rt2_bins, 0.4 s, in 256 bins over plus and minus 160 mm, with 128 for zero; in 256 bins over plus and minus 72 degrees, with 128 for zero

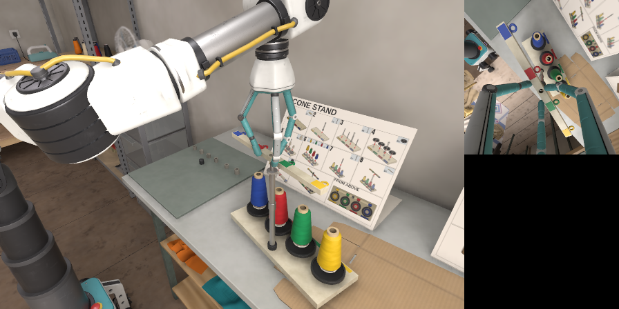R 489 -592 307, 0 -1 -100, 35 -94 1, 37, tips 0 -31 199, 11 6 198, -27 15 200. Base. Camera 73 -961 630, 55 67 -50, 75 -66 -6

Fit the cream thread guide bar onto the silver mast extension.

0 128 128 122 128 128 128 206 128 128 128 128 128 128 128 128 128 128 128 128
